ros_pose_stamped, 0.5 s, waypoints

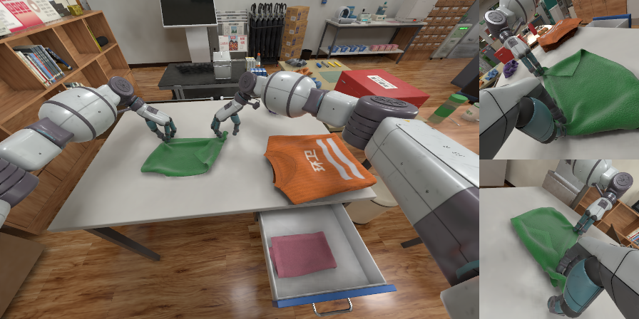R 852 -7 837, 0 0 -100, -7 100 0, 52, tips 21 22 153, 30 94 154, 6 95 154. L 850 289 834, 0 1 -100, 7 100 1, 0, tips 21 -45 154, 30 -66 156, 5 -65 154. Base. Head -6 49. Camera 226 -8 1349, 66 -6 -75, -10 -100 0
right_pose: {position: {x: 0.8519, y: -0.0074, z: 0.8369}, orientation: {x: -0.033, y: 0.999, z: 0.002, w: 0.001}}
right_gripper: {position: 0.0522}
right_thumb: {thumb_x: 0.0213, thumb_y: 0.0217, thumb_z: 0.1530}
right_index: {index_x: 0.0297, index_y: 0.0942, index_z: 0.1544}
right_middle: {middle_x: 0.0057, middle_y: 0.0946, middle_z: 0.1541}
left_pose: {position: {x: 0.8499, y: 0.2886, z: 0.8337}, orientation: {x: -0.033, y: -0.999, z: -0.003, w: 0.002}}
left_gripper: {position: 0.0000}
left_thumb: {thumb_x: 0.0214, thumb_y: -0.0452, thumb_z: 0.1543}
left_index: {index_x: 0.0303, index_y: -0.0658, index_z: 0.1558}
left_middle: {middle_x: 0.0048, middle_y: -0.0646, middle_z: 0.1545}
base: {forward: 0.0000, left: 0.0000, turn_left: 0.000}
head: {pan: -0.098, tilt: 0.851}

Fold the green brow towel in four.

right_pose: {position: {x: 0.8501, y: -0.0101, z: 0.8814}, orientation: {x: -0.004, y: 1.000, z: 0.015, w: 0.003}}
right_gripper: {position: 0.0521}
right_thumb: {thumb_x: 0.0212, thumb_y: 0.0219, thumb_z: 0.1530}
right_index: {index_x: 0.0298, index_y: 0.0943, index_z: 0.1544}
right_middle: {middle_x: 0.0057, middle_y: 0.0946, middle_z: 0.1540}
left_pose: {position: {x: 0.8500, y: 0.2887, z: 0.8336}, orientation: {x: -0.034, y: -0.999, z: -0.004, w: 0.002}}
left_thumb: {thumb_x: 0.0246, thumb_y: -0.0770, thumb_z: 0.1413}
left_index: {index_x: 0.0286, index_y: -0.0431, index_z: 0.1462}
left_middle: {middle_x: 0.0066, middle_y: -0.0560, middle_z: 0.1503}
base: {forward: -0.0001, left: 0.0000, turn_left: 0.000}
head: {pan: -0.099, tilt: 0.852}
